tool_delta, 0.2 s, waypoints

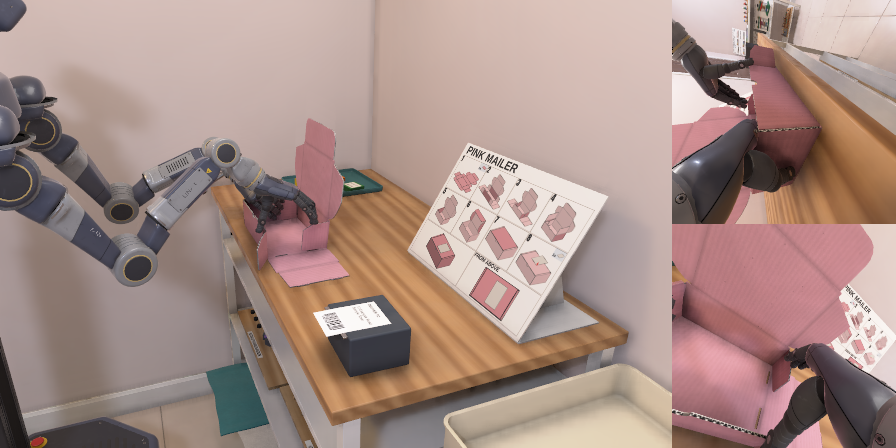R -115 487 1199, 15 99 3, 95 -15 26, 96, tips 11 -26 117, 21 106 124, 3 102 126, -12 107 122, -28 105 102. L -180 540 1407, 63 74 23, -36 2 93, 9, tips 15 -35 125, 22 -60 127, 4 -58 127, -12 -59 122, -28 -62 109. Base. Camera 1419, 0 38 93, 100 0 0

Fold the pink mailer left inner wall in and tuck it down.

R501505501501500500500t500498499i500500500m501509499r500500500l500499500 L503499504501500500491t503486496i500503499m500509497r500500500l500500500 B500500500
